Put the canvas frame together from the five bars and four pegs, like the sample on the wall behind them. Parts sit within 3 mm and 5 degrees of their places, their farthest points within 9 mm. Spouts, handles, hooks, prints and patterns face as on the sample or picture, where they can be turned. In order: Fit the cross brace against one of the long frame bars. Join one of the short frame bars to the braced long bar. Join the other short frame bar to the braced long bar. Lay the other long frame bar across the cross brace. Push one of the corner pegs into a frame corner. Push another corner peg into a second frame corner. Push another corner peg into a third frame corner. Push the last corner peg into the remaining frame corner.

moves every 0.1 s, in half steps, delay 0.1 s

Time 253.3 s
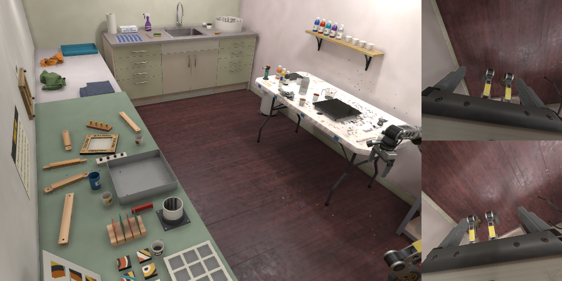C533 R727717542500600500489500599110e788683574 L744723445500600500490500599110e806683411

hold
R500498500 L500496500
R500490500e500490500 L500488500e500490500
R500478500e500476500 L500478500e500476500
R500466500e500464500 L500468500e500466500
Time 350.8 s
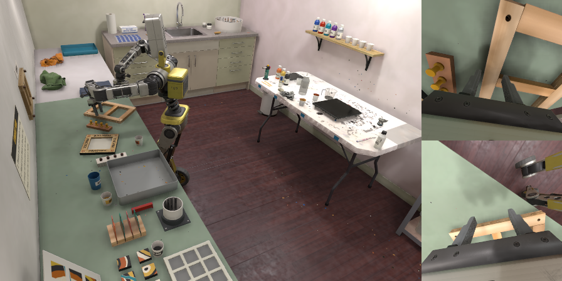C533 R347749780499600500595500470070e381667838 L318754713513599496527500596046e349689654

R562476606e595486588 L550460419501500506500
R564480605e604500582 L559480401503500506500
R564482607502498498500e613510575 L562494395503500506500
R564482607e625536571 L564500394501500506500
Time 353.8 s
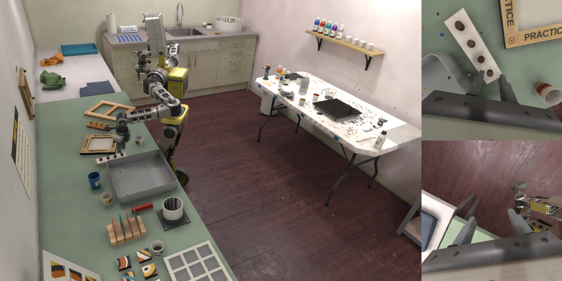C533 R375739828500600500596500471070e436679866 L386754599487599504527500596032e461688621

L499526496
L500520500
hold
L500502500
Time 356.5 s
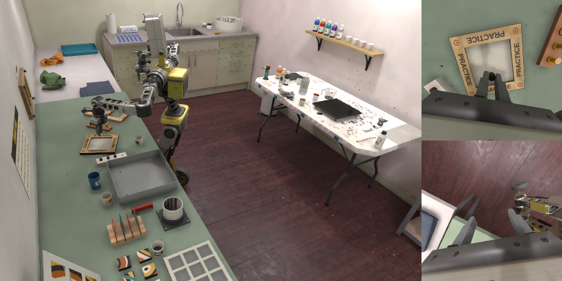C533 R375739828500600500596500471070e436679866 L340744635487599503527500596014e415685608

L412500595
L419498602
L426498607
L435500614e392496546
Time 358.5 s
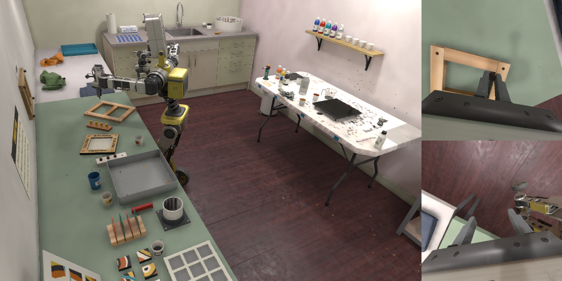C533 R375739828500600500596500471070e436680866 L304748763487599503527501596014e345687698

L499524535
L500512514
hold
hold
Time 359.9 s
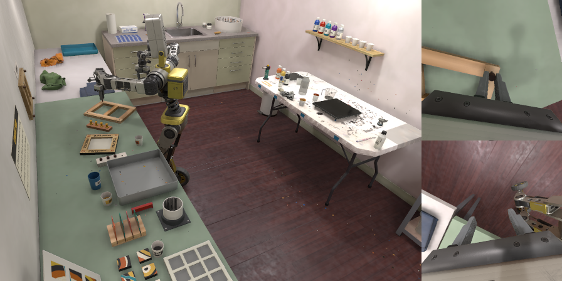C533 R375739828500600500596500471070e436680866 L305757768492600503527500596014e348693706

hold
hold
L500500500
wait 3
L500500500500500500510
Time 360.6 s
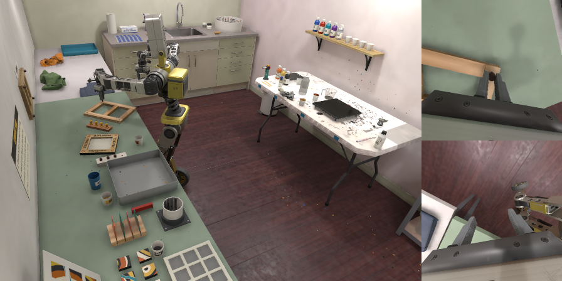C533 R375739828500600500596500471070e436680866 L305757768492600503527500596014e347693706

hold
hold
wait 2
L498502500
L498498500500500498500
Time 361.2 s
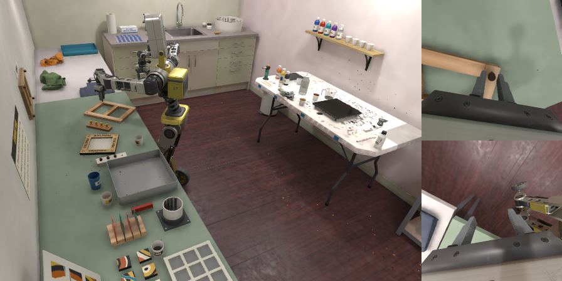C533 R375739828500600500596500471070e436680866 L305757768492600503527500596024e348693706

L500490500497500494500
L502482500496500490500
L502482500498500488500
L502488500498500490500
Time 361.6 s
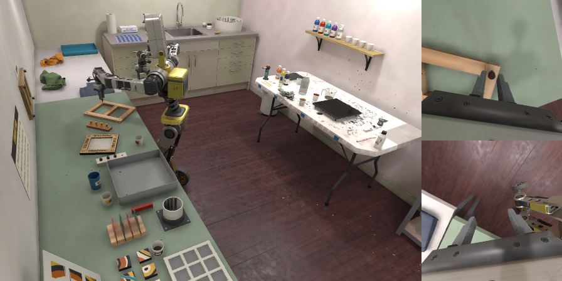C533 R375739828500600500596500471070e436680866 L305754768498600501527500596024e349692710

hold
hold
hold
L500500500500500500476
hold
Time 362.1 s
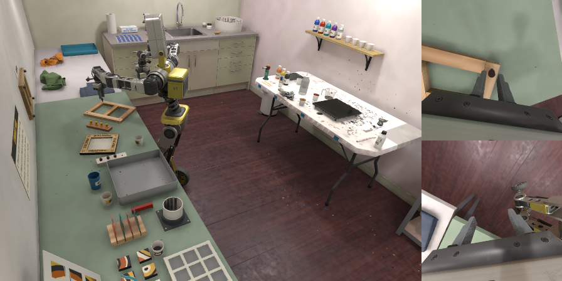C533 R375739828500600500596500471070e436680866 L305753768500600501527499596024e349692711

hold
hold
L500502500
hold
L500504500
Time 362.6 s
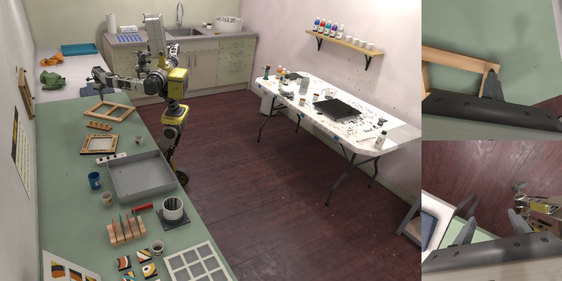C533 R375739828500600500596500471070e436680866 L305754768500600501527499596000e349692711

L500506500
L500510500
L500512498
L500520498
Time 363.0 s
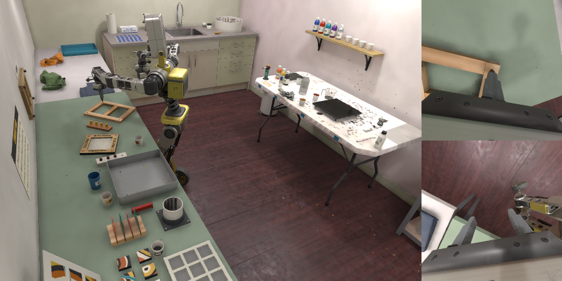C533 R375739828500600500596500471070e436680866 L305754768500600501527499596000e349693711

L500526498498500498500
L500530498
L499530496
L501534496
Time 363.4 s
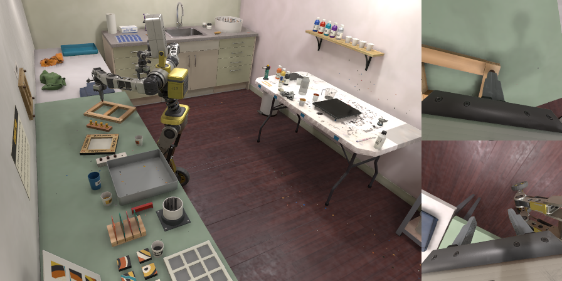C533 R375739828500600500596500471070e436680866 L305757768500600500527500596000e350694712

L501534496
L501532496497500496500
L501538494
L501544494
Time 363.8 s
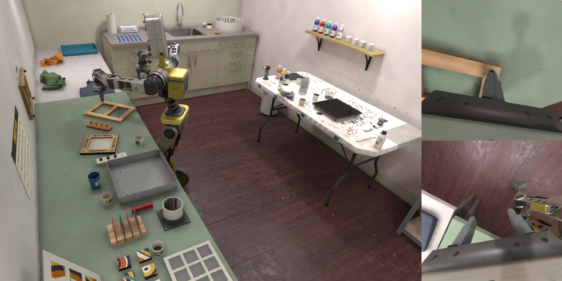C533 R375739827500600500596500471070e436680866 L305758768501600500527500596000e351695714

hold
L501540494
L501530496500500498500
L500520498
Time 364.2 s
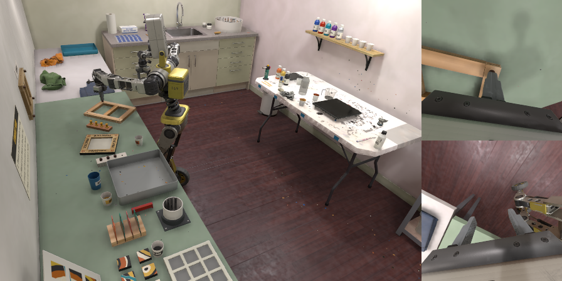C533 R375739828500600500596500471070e436680866 L305758768500600500527500596000e351695713

L500512498500500500500
L498508498
L498506498
hold
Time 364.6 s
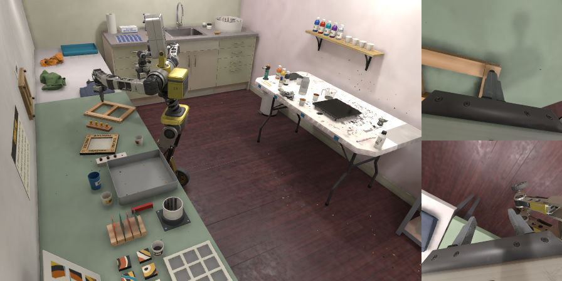C533 R375739828500600500596500471070e436680866 L305758768501600500527500596000e350695712

hold
L498500498500500500532
L498492498
L500482498
L501470496
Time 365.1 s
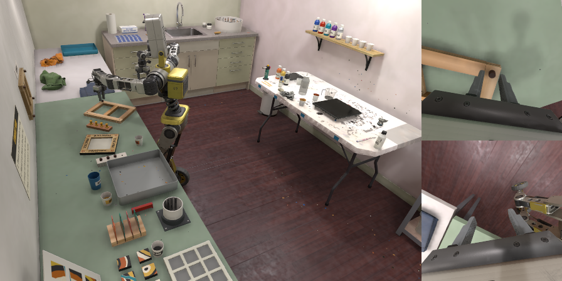C533 R375739828500600500596500471070e436680866 L305757768501600500527500596032e350694711

L509462478e481476457
L519460454500502500500e471472420
L530474422500506500500e469478385
L541490400500506500500e478490366
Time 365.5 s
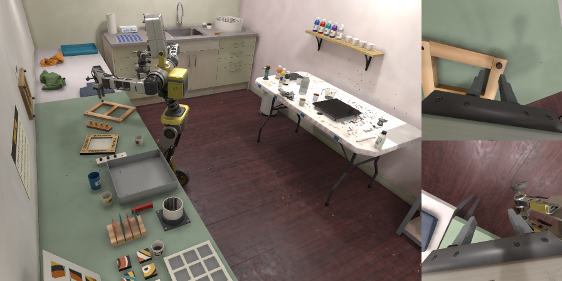C533 R375739828500600500596500471070e436680866 L309749758500600500529500596032e344689696

L547500387500506500500
L550502381500508498500
L551502378500508498500
L551500378500508498500
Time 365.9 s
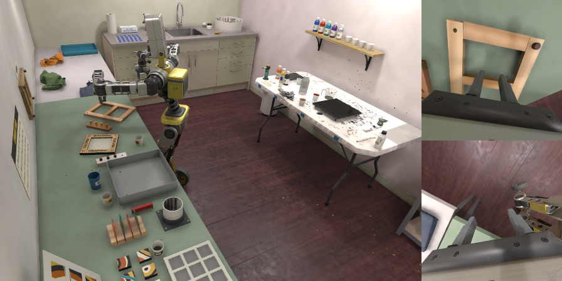C533 R375739828500600500596500471070e436680866 L319749733500600501534499594032e345689666

L549502379500506498500e541492380
L549502379498506498500
L549502379498508498500
L551502378500508498500
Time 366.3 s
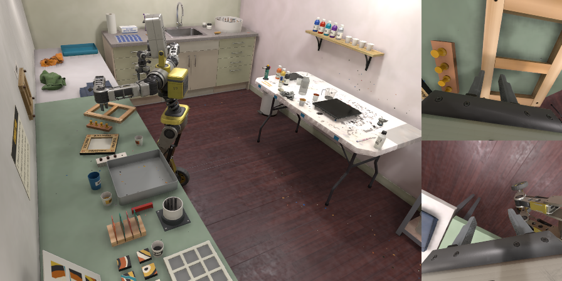C533 R375739828500600500596500471070e436680866 L330749707500600500539500592032e357688640

L551502376500508500500
L549502377500508500500
L549502379498508498500
L549502379498508498500
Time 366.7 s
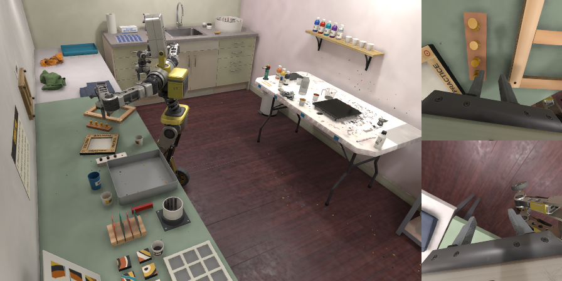C533 R375739828500600500596500471070e436680866 L341749681500600501544499590032e378687619

L549502379500506500500
L549502379500506500500
L550500381498508498500
L550500381498508498500e627492482
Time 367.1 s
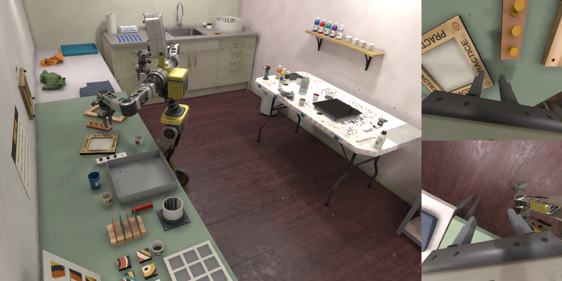C533 R375739828500600500596500471070e436680866 L352749655500600501549499587032e407685609

L547500379500506500500e621498495
L549502379500506500500e612498504
L550502381498508500500e597498511
L550500381498508500500
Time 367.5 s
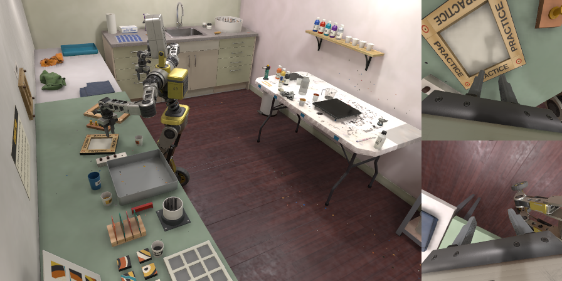C533 R375739828500600500596500471070e436680866 L363750629500600501553500585032e432685609

L550500381500508498500
L550500381500508498500
L545506389498506500500e541500514
L539512405498504500500e528506510
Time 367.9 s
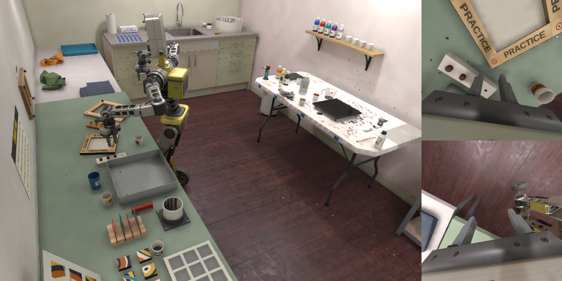C533 R375739828500600500596500471070e436680866 L374750604500600501557499582032e444684613

L527512431
L515510457
L509506478
hold
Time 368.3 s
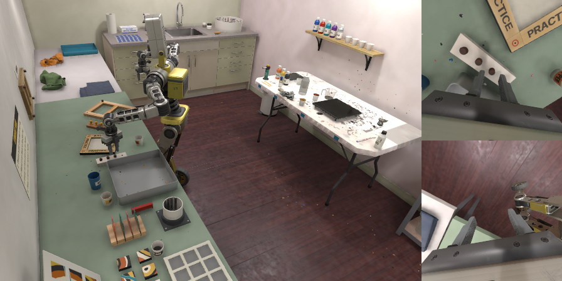C533 R375739828500600500596500471070e436680866 L378752593500600501558499581032e446684613

hold
hold
hold
L498508502
L499518506
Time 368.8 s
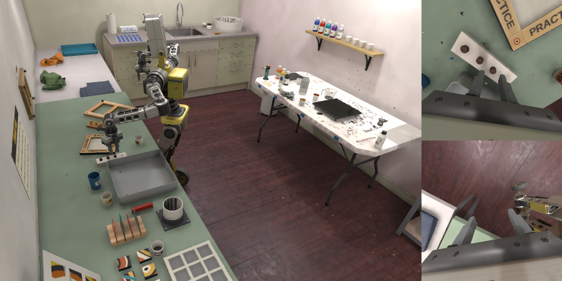C533 R375739828500600500596500471070e436680866 L378752593500600500558500581032e446684613

L499526504
L500528502498500500500
L500524500
L500518502
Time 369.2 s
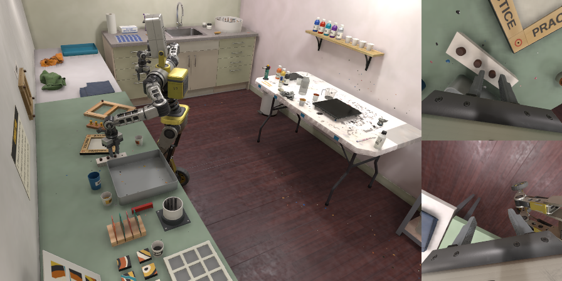C533 R375739828500600500596500471070e436680866 L378758593500600500558500581032e445684613

L500510500
L500504500
hold
hold
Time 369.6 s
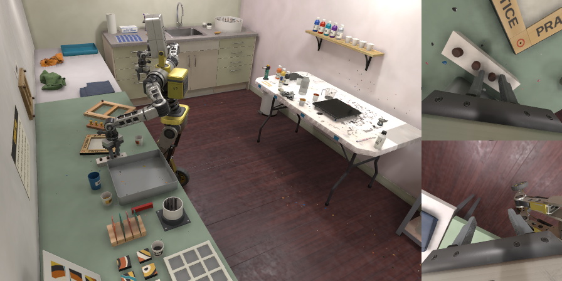C533 R375739828500600500596500471070e436680866 L378760594500600500558500581032e445684613

L500500500500500500468
hold
hold
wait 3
L500492500
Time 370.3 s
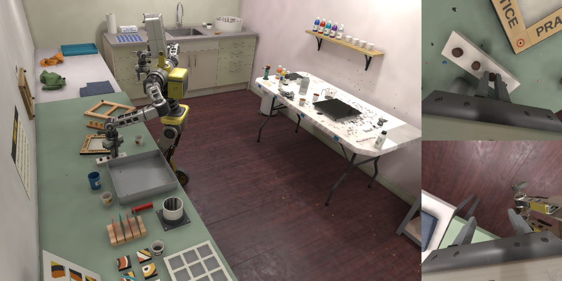C533 R375739828500600500596500471070e436680866 L378760594500600500558500581013e445684613

L500482500
L500472500
L499464504e507500503
L489452522e502498502
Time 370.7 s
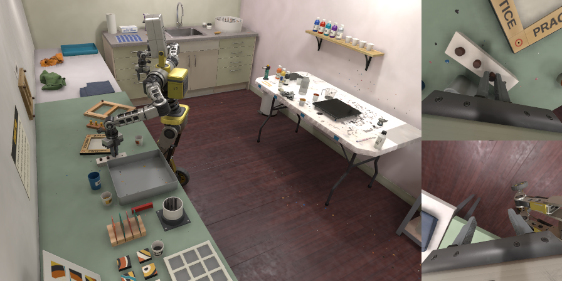C533 R375739828500600500596500471070e436680866 L378755594500600499558500581013e446684613

L476446542e498500498
L459456571
L444474594
L440490607
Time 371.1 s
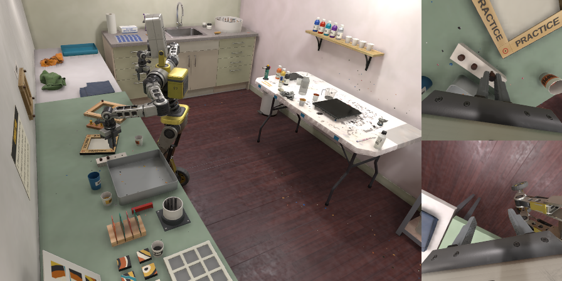C533 R375739828500600500596500471070e436679866 L371745605500600499558501581013e441683612

L441498611
L443502612e422506484
L445500614e413514486
L450500615
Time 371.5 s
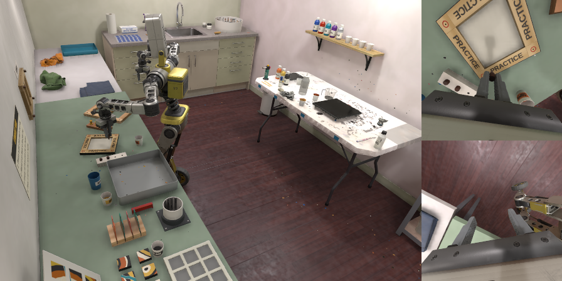C533 R375740828500600500596500471070e436680866 L358745629500600499558501581013e425685608

L452500617
L458502618
L465500619
L475500622
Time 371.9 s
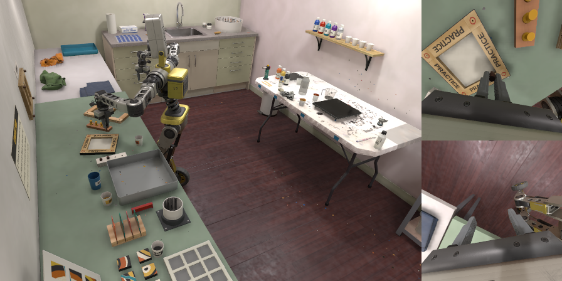C533 R375739828500600500596500471070e436680866 L349745655500600499558501581013e401686610

L483500622
L494500625
L506500625e396506557
L518500623e400500569
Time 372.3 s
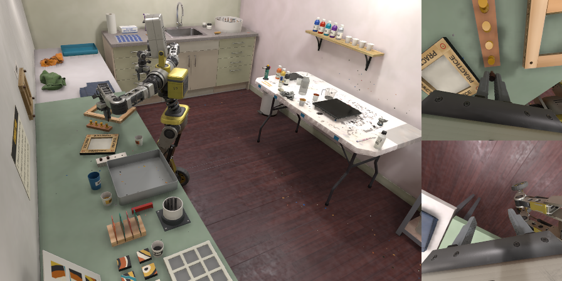C533 R375739828500600500596500471070e436680866 L346745682500600499558501581013e377688620

L528500621
L534500622502500500500
L538500622
L541502619
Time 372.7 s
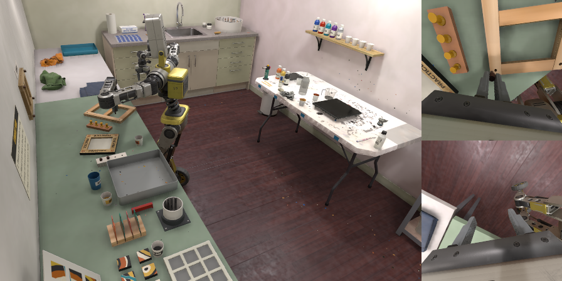C533 R375739828500600500596500471070e436680866 L352745708500600499558501581013e357689640

L545500616e437500622
L547500616
L547504614
L542520599
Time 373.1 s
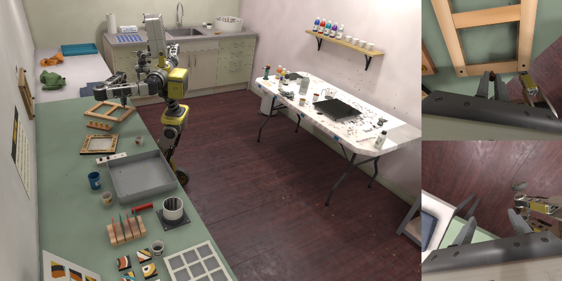C533 R375739828500600500596500471070e436680866 L362745734500600499558501581013e345690667

L535532577
L522532551
L513526528
L506514511
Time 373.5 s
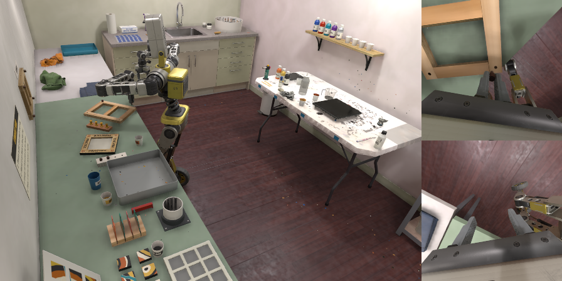C533 R375739828500600500596500471070e436680866 L368751749500600499558500581013e344694681

hold
hold
hold
hold
L498506500497500494500
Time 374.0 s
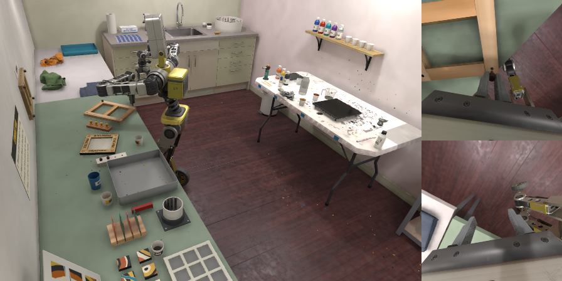C533 R375739828500600500596500471070e436680866 L369752749500600500558500581013e344695682

L498512500494500491500
L498516500495500493500
L500518500
L500516500
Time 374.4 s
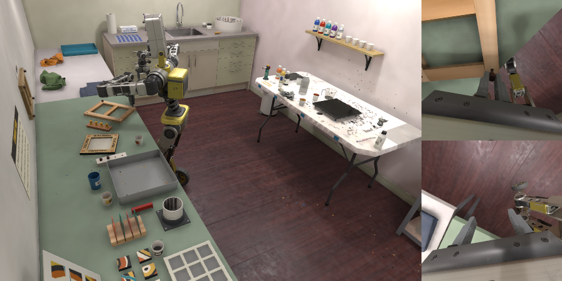C533 R375739828500600500596500471070e436680866 L368755749505600497558500581013e344697682

L500514500
L500510500
L500508500
hold
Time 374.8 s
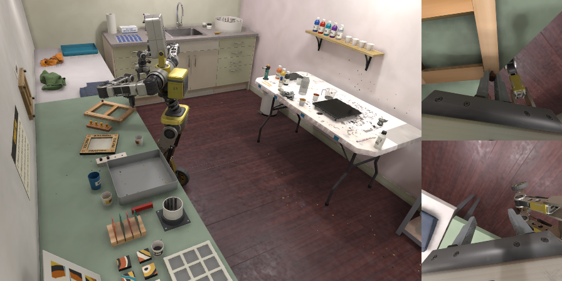C533 R375739828500600500596500471070e436680866 L368757750505600497558500581013e344698682

hold
L500500500
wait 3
L500500500500500500511
hold
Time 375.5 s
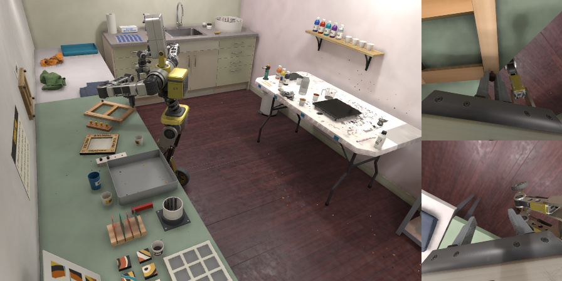C533 R375739828500600500596500471070e436680866 L368757750505600497558500582015e344698683

hold
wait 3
L500496500
L500486498503500504500
L500480498503500506500
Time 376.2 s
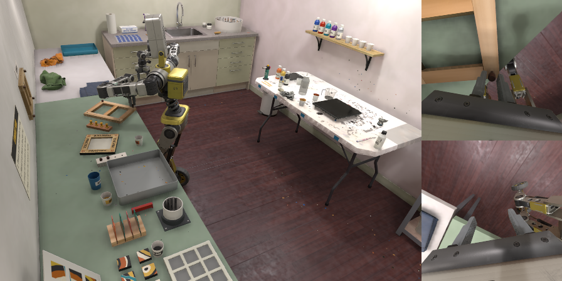C533 R375739828500600500596500471070e436680866 L369757749505600497558500582024e344697682

L500482500505500507500
L500486502
hold
hold
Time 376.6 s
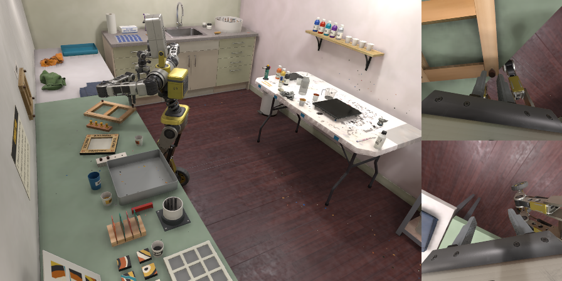C533 R375739828500600500596500471070e436680866 L368753749500600500558500582024e344695682

hold
L500500500500500502476
hold
hold
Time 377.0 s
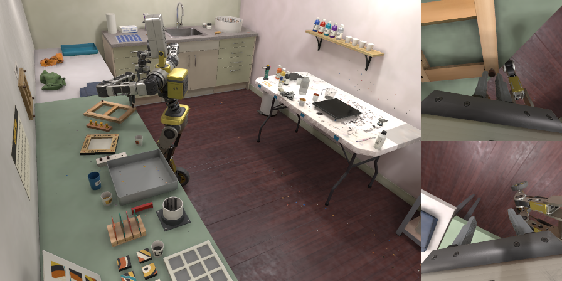C533 R375739828500600500596500471070e436680866 L368753750500600500558500582000e344695682

hold
L500502500
hold
L500504500
L500506500
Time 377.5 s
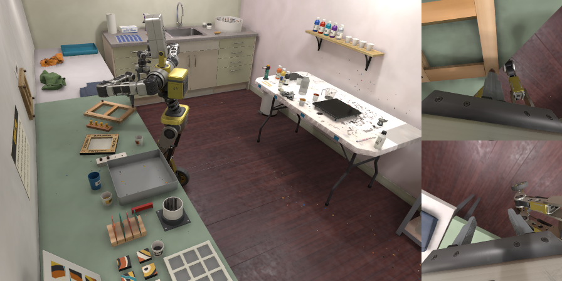C533 R375739828500600500596500471070e436680866 L368753749500600500558500582000e344696682

L500508498
L500512498
L502514498500500498500
L502520498
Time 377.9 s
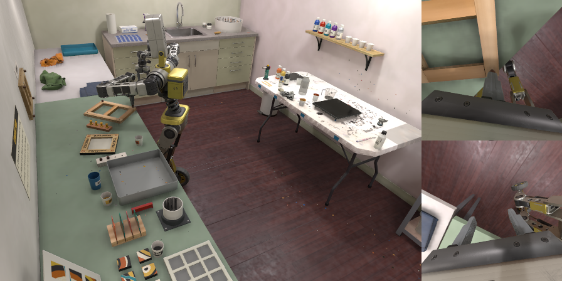C533 R375739828500600500596500471070e436680866 L369754749500600500558500581000e344696681

L500526498498500498500
L500528498
L499528496
L501532496
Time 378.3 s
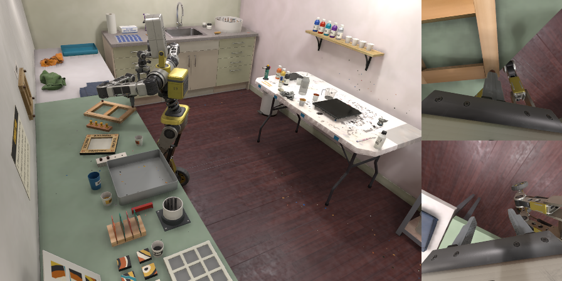C533 R375739828500600500596500471070e436680866 L369756749500600500558500581000e344697681

L501538496498500498500
L499534496
L499534496
hold
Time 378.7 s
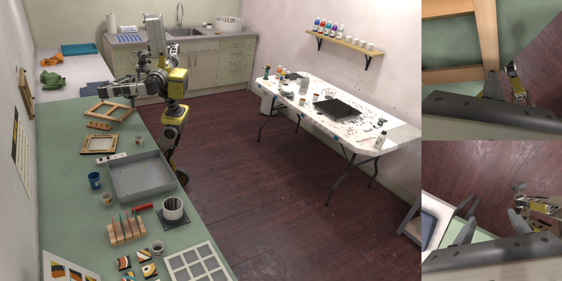C533 R375739827500600500596500471070e436680866 L369758749500600500558500581000e344699681

L499528496
L500522498
L500514498
L498508500500500500500
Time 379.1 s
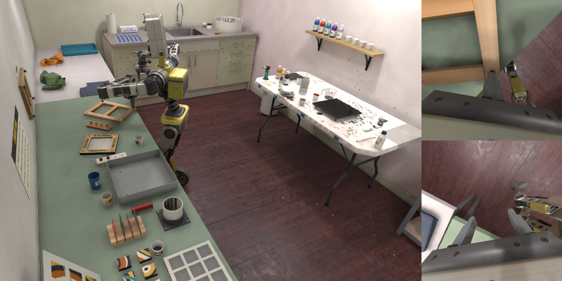C533 R375739828500600500596500471070e436680866 L369758749501600499558500581000e344699682

L498504502
hold
hold
L498498500500500500532
L498490500
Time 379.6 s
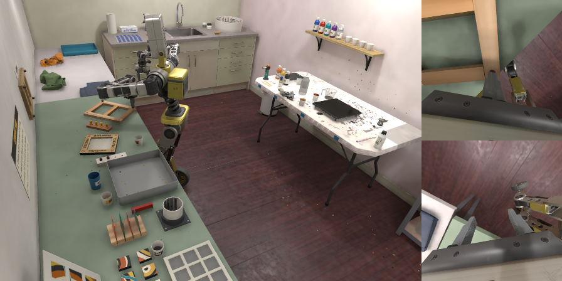C533 R375739828500600500596500471070e436680866 L369758749501600499558500581000e344699682

L500480500
L497472496
L488462476
L473460448
